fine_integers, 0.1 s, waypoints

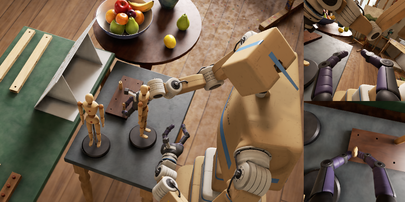R 519 -171 791, 57 -2 -82, -4 -100 0, 7, tips 0 -12 145, 0 12 146. L 277 -56 888, -9 -99 -8, -91 5 41, 29, tips 0 23 146, 0 -23 147. Base. Camera 292 918 2464, 6 -57 -82, -99 -14 3
51876,-17096,79122,29865,-547,9428,729,0,-1220,14520,0,1170,14641,27683,-5562,88755,13964,-9932,7952,2950,0,2348,14595,0,-2262,14658,0,0,0

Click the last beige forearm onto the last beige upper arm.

51957,-17151,80706,29867,-530,9649,0,0,1098,13226,0,-2348,12382,27704,-5637,88739,13997,-10025,8071,2966,0,2342,14586,0,-2341,14663,21,4,-6
